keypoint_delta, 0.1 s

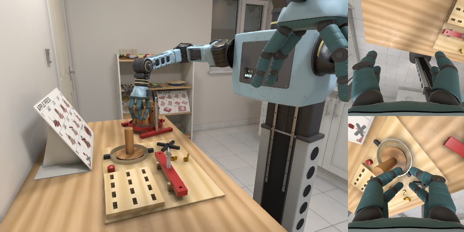R -156 271 909, -9 98 -18, 42 20 88, 13, tips 19 -14 131, 19 14 131, -19 14 131, -19 -14 131. L 195 45 326, 0 100 0, -51 0 86, 112, tips 19 66 131, 19 -66 131, -19 -66 131, -19 66 131. Base. Camera 1212, 0 28 96, 100 0 0

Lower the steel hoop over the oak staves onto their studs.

R499529499502501505498499497i500500500m500500500r500500500 L500500500 B500500500
